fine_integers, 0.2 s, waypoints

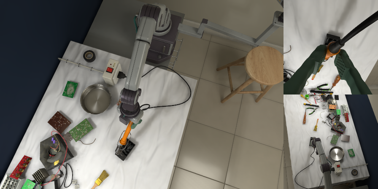R 527 37 907, 24 5 -97, 25 96 11, 15. Camera 612 112 1692, -26 -9 -96, -32 95 0
52728,3722,90670,3867,28766,1146,1546

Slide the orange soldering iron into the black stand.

53687,3634,89664,3830,28575,1138,0
